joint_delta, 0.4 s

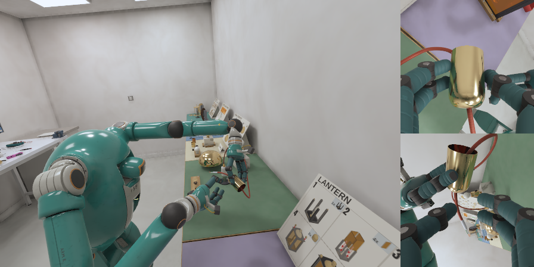R joints 23 39 -4 120 -109 44 -13, 516 -141 232, 66 73 -16, -19 -3 -98, 24, tips 0 -21 145, 12 20 146, -12 20 146. L joints 103 11 -57 22 -69 83 -104, 588 -119 233, -13 -60 -79, -68 -53 51, 37, tips 0 28 146, 12 -26 146, -12 -26 146. Torso joints 474. Base. Camera 453 -738 643, 1 95 -30, 99 -5 -10

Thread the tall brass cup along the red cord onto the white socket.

R469414455609210508553501t500500500i500500500m500500500 L501499500498500500499485t500492498i500506498m500506498
